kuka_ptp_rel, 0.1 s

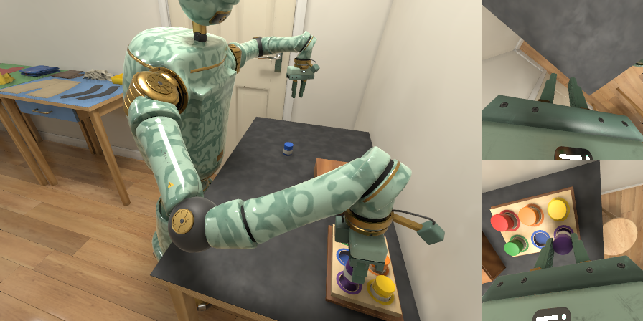R joints 66 43 -33 87 105 -135 71, 596 -362 880, 16 -1 -99, 2 -100 1, 33. L joints 96 88 -72 127 139 -123 23, 375 396 949, -1 0 -100, -86 -51 1, 24. Torso joints 228. Base. Camera 464 -676 1298, -26 79 -56, 95 32 1

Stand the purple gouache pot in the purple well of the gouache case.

R: PTP_REL {A1 -0.25, A2 -0.09, A3 0.15, A4 -0.17, A5 -0.45, A6 0.32, A7 -0.43}
R: GRIP(28.1)
